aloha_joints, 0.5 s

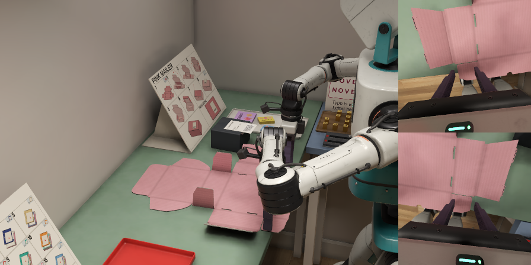R joints 59 53 -74 129 -110 91 -106, 332 -181 31, 0 5 -100, -1 -100 -5, 60. L joints 76 45 -93 126 75 -82 81, 337 137 32, 0 -6 -100, -1 -100 6, 60. Torso joints 352. Base. Camera 155 1489 969, 25 -86 -44, -96 -27 -1
[1.333, 0.777, -1.628, 2.196, 1.313, -1.436, 1.419, 0.47, 1.023, 0.918, -1.293, 2.255, -1.915, 1.592, -1.851, 0.47, 0.352, 0.000, 0.000, 0.000]

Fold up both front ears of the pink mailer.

[1.295, 0.760, -1.648, 2.175, 1.265, -1.410, 1.422, 0.47, 0.990, 0.900, -1.320, 2.236, -1.966, 1.563, -1.849, 0.47, 0.352, 0.000, 0.000, 0.000]
